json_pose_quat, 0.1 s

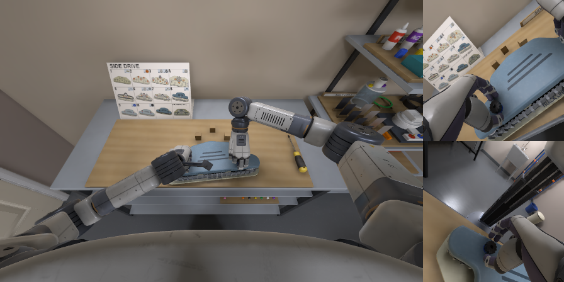R 432 -120 107, 0 -1 -100, -100 0 0, 35, tips 15 22 124, 24 72 125, 6 72 125, -10 40 66, -21 39 59. L 410 98 107, 1 0 -100, -100 0 -1, 34, tips 15 -22 124, 23 -71 126, 6 -72 125, -10 -40 66, -21 -39 59. Base. Head 0 54. Camera 123 0 674, 58 0 -81, 0 -100 0
{"right": {"position": [0.432, -0.120, 0.107], "rotation": [0.002, 0.707, -0.707, 0.002], "gripper": 0.035, "thumb": [0.015, 0.022, 0.124], "index": [0.024, 0.072, 0.125], "middle": [0.006, 0.072, 0.125], "ring": [-0.010, 0.040, 0.066], "little": [-0.021, 0.039, 0.059]}, "left": {"position": [0.410, 0.098, 0.107], "rotation": [0.003, -0.707, 0.707, -0.002], "gripper": 0.034, "thumb": [0.015, -0.022, 0.124], "index": [0.023, -0.071, 0.126], "middle": [0.006, -0.072, 0.125], "ring": [-0.010, -0.040, 0.066], "little": [-0.021, -0.039, 0.059]}, "base": [0.000, 0.000, 0.000], "head": [-0.001, 0.951]}

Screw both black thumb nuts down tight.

{"right": {"position": [0.432, -0.120, 0.106], "rotation": [0.002, 0.701, -0.714, 0.002], "gripper": 0.027, "thumb": [0.015, 0.027, 0.124], "index": [0.024, 0.067, 0.125], "middle": [0.006, 0.067, 0.125], "little": [-0.021, 0.038, 0.059]}, "left": {"position": [0.410, 0.098, 0.106], "rotation": [0.006, -0.701, 0.713, 0.001], "gripper": 0.026, "thumb": [0.015, -0.027, 0.124], "index": [0.023, -0.065, 0.126], "middle": [0.006, -0.067, 0.125], "ring": [-0.010, -0.040, 0.065], "little": [-0.022, -0.039, 0.059]}, "head": [-0.003, 0.950]}
